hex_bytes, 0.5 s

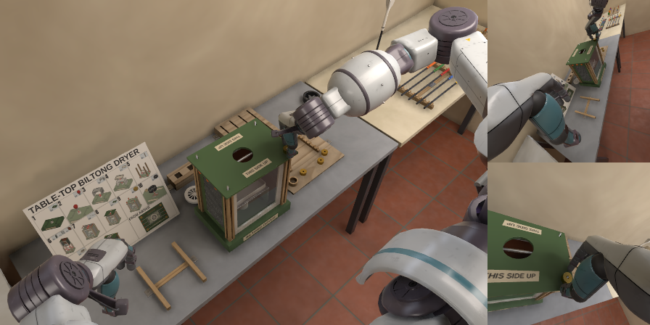R 135 943 891, 1 100 0, -18 0 98, 19, tips 22 31 153, 22 87 155, 9 54 93. L -253 803 372, 0 100 0, -8 0 -100, 77, tips 21 -9 154, 30 -106 155, 6 -107 154. Base. Camera 1241, 0 75 66, 100 0 0

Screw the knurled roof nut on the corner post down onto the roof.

7FF80164A800800800D348008008008077EB8008008008008008008008008008005B3800800800800800800800800800800800800
